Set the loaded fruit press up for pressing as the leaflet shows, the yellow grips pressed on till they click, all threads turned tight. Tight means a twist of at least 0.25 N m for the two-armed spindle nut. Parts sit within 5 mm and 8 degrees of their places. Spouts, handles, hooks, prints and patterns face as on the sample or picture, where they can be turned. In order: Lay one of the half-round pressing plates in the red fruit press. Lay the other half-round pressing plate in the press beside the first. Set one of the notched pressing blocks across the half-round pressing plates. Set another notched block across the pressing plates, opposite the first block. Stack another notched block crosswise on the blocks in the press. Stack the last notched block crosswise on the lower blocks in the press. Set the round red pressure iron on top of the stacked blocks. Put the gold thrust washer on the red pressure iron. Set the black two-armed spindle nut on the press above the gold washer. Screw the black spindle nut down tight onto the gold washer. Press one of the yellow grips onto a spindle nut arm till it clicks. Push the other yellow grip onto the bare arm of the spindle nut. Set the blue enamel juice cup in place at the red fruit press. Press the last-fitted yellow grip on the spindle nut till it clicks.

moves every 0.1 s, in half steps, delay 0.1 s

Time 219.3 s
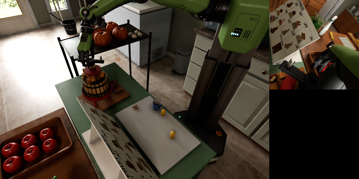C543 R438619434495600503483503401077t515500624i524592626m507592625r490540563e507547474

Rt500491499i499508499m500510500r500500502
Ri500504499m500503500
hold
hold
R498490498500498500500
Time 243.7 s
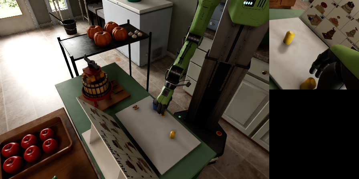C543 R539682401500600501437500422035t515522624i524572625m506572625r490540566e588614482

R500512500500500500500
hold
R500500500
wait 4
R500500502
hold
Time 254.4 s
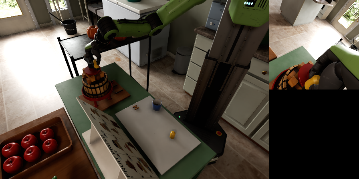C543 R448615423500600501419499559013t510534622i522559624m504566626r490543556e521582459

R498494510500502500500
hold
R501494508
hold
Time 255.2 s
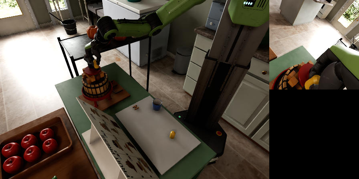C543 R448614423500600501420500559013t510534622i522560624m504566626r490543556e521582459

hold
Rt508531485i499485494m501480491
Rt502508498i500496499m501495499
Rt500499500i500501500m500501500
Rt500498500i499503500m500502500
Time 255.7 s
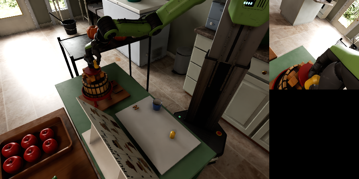C543 R449614423500600500420500559015t510533623i523560625m503567626r490543556e521582459

Rt500497500i499504500m500503500
Rt501494500i499506500m500505500r500500501
Rt503490501i500510500m502507499r500499505
Rt504491501i501510500m502502499
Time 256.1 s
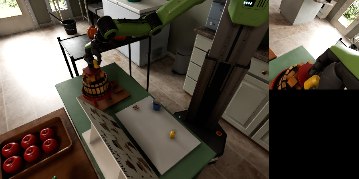C543 R449614423500600501420500560025t511528623i522566625m503571626r490543556e521582459

Rt503495501i501504500r500499505
Rt502499501i501500501m501498500r500499505
Rm501499500r500499505
Rr500499504
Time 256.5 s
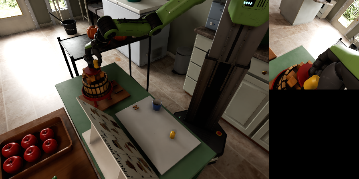C543 R448614423500600501420500560036t514521624i523572625m506572625r490541563e521582459

R502494500
R499480504502502500500
R501464504502500500500
R509452495504494501500
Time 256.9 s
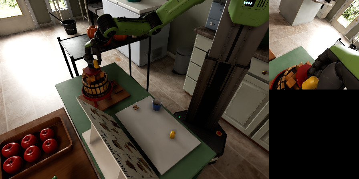C543 R448612424500600501420499560035t515522624i523572626m506572625r490541566e521581459

R523454483504486499500
R537472470507476497500
R549494459507466497500
R558512457507462497500
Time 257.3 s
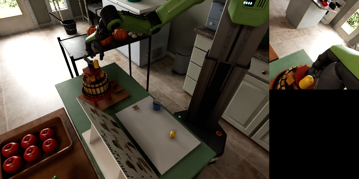C543 R454604420501600505413498549035t515522624i523572626m506572625r490541566e520581459

R558522457506462499500
R560530457504462499500
R561536459505462497500
R564544458503462496500
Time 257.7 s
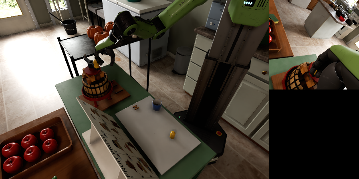C543 R466609411500600509403498523035t515522624i523572626m506572625r490541566e526588460

R566548458501460496500
R568554458501462496500
R569560460499462496500
R571566461497462495500
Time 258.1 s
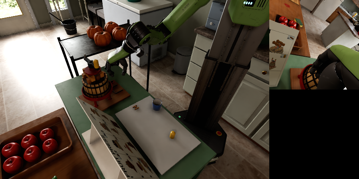C543 R479619403500599510400500496035t515522624i523572626m506572625r490541566e535596462

R573570461497462495500
R573572461495462495500
R573574461495462495500
R575576463495464495500
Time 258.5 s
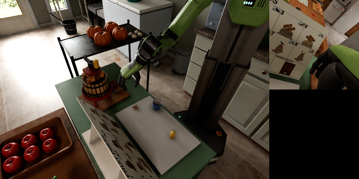C543 R494634396500600507405502468035t515522624i523572626m506572625r490541566e547605464

R574578465495466495500
R574578465495466495500
R576578466496466497500
R578576468496466497500
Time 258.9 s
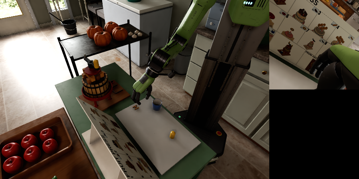C543 R509650389502600504417504445035t515522624i523572626m506572625r490541566e560611465

R580572470496466499500
R580568470496466501500
R575564472496470501500
R565550476495476503500
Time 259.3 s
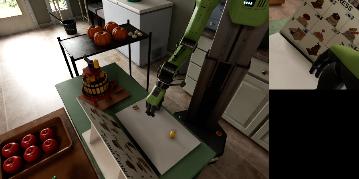C543 R525665382501600503433503426035t515522624i523572626m506572625r490541566e574615464

R547534483495482503500
R524516492
R509506497500498500500
hold
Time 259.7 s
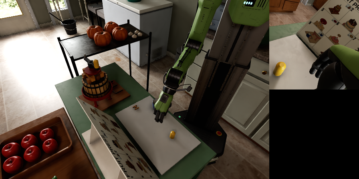C543 R533671380499600500441500420035t515522624i523572626m506572625r490541566e583616463

hold
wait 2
R500498498
R498498498
R498500498
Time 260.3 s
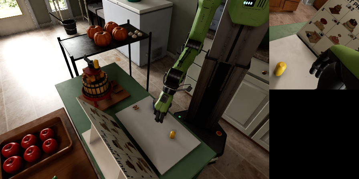C543 R533671379500600501441500420035t515522624i523572626m506572625r490541566e583616463

hold
hold
hold
B500500507
B500500523
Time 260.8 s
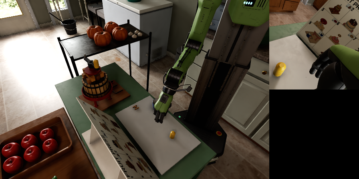C543 R533671379500600501441500420035t515522624i523572626m506572625r490541566e582616463

B500500542
R503500496 B500500552
B500500548
B500500533
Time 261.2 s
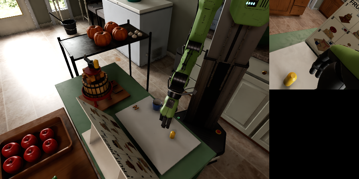C543 R541671369500600500449500414035t515522624i523572626m506572625r490541566e582616458

R499500502500500500500
R497500503
hold
hold
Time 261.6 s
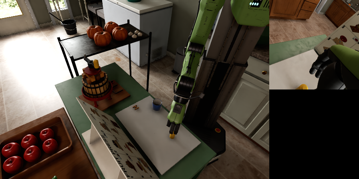C543 R546671364500600501454500411035t515522624i523572626m506572625r490541566e582616454

hold
hold
R500512500
R500526500
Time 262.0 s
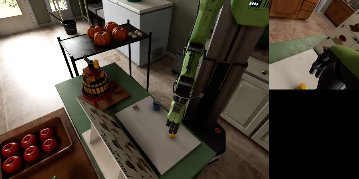C543 R546671364500600501454500411035t515522624i523572626m506572625r490541566e582616454

R500542500
R501548498500498500500
R501544498
R500534500
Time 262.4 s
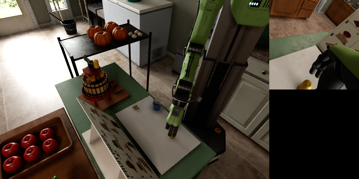C543 R546679364500600501454500411035t515522624i523572626m506572625r490541566e582616453

R499524502
R500518500
R500510500
hold
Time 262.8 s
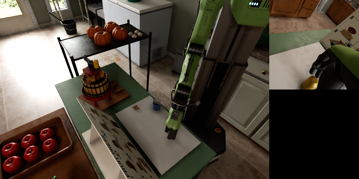C543 R546684364500600501455500411035t515522624i523572626m506572625r490541566e582616452

hold
Rt500504500i500495500m500496500
Rt500505500i500494500m500495500
Rt500505500i500494500m500495500
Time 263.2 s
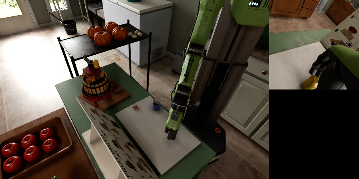C543 R546685364500600501455500411031t515523624i524569626m506570625r490541566e582616452

Rt500505500i500494500m500495500
Rt500504500i500494500m500495500
Rt500504500i500494500m500495500
Rt500499500i500499500m500495500
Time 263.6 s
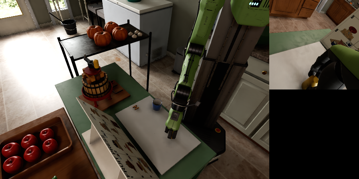C543 R546685364500600501455500411020t515528625i524563626m506564626r490541566e582616452

Rt500502499i500497499m500499499
Rt501510497i499494498m500497498r500500499
Rt502518495i499491497m500495497r500500497
Rt502521494i498490497m500492497
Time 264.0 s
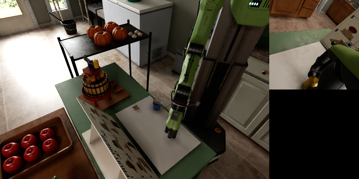C543 R546685364500600501455500411019t515528624i524561626m506562625r490541565e582616452

Rr500500497
Ri498489496r500500497
Rt502518494m499491496
Rr500500497
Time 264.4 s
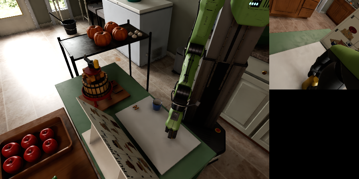C543 R546685364500600501455500411017t514530624i524561626m506562625r490541561e582616452

R500498500
R500486500m500492497r500501497
R500470500
R500446500
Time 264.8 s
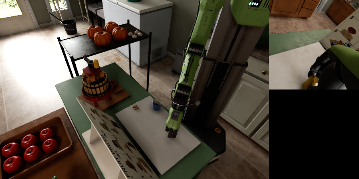C543 R546683364500600500455500411017t514530624i524561626m506562625r490541558e582616452

R496428501500504500500t503518495r500501498
R473418506501512498500
R448418512503520499500
R425424516504528499500
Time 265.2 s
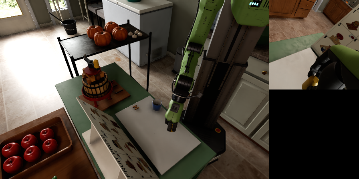C543 R542668365500600501450501414017t514529624i524560625m506562625r490542556e580616455

R414434518504534499500
R409442521504536499500
R408446523506538500500
R408446525508538502500
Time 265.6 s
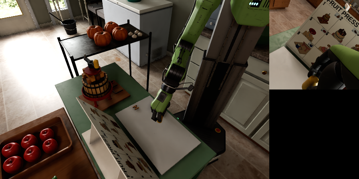C543 R525655369501600504431503428017t514529624i524560625m506562625r490542556e567613455

R408448525508538502500
R409452527507538504500
R409454527507538504500t504519494r500501500
R408452529507538504500
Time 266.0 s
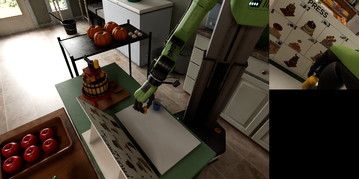C543 R506644374501600508413505450017t514529624i524560625m506562625r490542556e553608452

R408450529507538504500
R410450532506536506500
R410448532506536506500
R409446533504538506500
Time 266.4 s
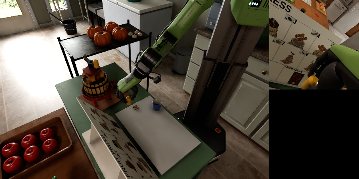C543 R488635380501599512403504475017t515529624i524561625m506562625r490543556e541601449

R407446533503538505500
R409446535503538505500
R410444536501536504500
R412442537498536506500
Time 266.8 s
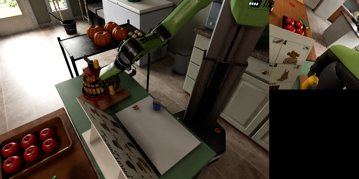C543 R469623387502599514400501503017t515529624i524561625m506562625r490543556e530592444

R412440538496536505500
R415440542494534504500
R416442544492534504500
R421444548490534505500
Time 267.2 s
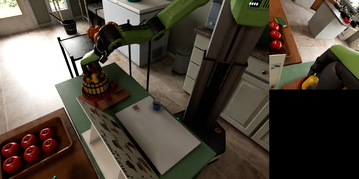C543 R451611394502600510404499528017t515529624i524561625m506562625r490543556e521580440

R428446548488532504500
R441454544490526505500
R459466535492520504500
R481482521
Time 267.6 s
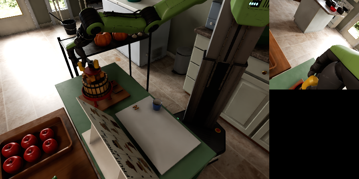C543 R436601403501600502412500547017t515529624i524561625m506562625r490543556e515569438

R494494506497504501500
hold
hold
hold
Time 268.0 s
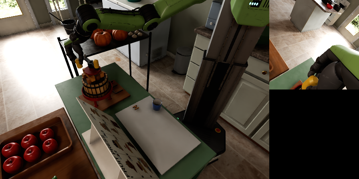C543 R435600405500600500414500551017t515529624i524561625m506562625r490543556e514567438

Rt502519494
hold
R503500499
hold
hold
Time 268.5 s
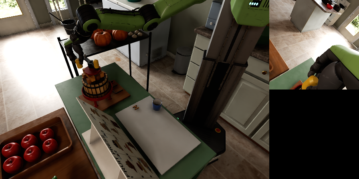C543 R435600405500600500414500551017t515529624i524560625m506562625r490543556e514567438

hold
B500500495
B500500481
R501498503500500500500 B500500462
R500498506 B500500446
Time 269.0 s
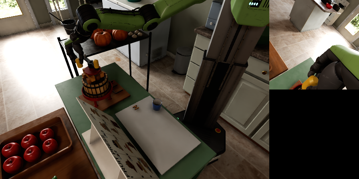C543 R434600408500600500415500552017t515529624i524560625m506562625r490543556e513567440

R498500508 B500500441
B500500447
B500500462
B500500481
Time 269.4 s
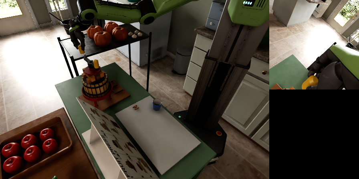C543 R429600441501600500424500565017t515529624i524560625m506562625r490543556e513567459

R503498492
hold
R502500498
hold
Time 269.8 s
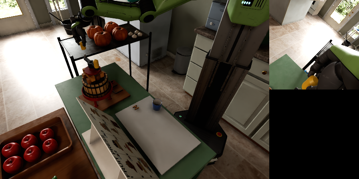C543 R429600447500600500426500567017t515529624i524560625m506562625r490543556e513567463

hold
hold
hold
R502500500500504502500
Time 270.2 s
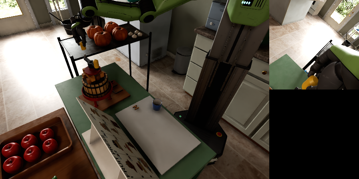C543 R429600447500600500426500567017t515529624i524560625m506562625r490543556e513567463

R502500500498506504500
R502502502496510504500
R502506502496512504500
R500516500
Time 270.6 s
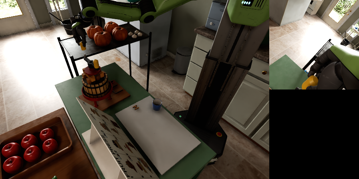C543 R429600447498600499429500570017t515529624i524560625m506562625r490543556e513567464

R500526498
R500526500
R500518500
R502508500
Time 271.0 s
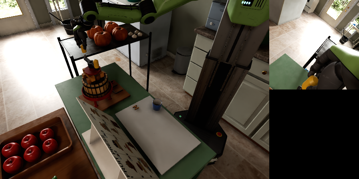C543 R429605447498600498431500572017t515529624i524560625m506562625r490543556e514569464

hold
hold
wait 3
R498498500
hold
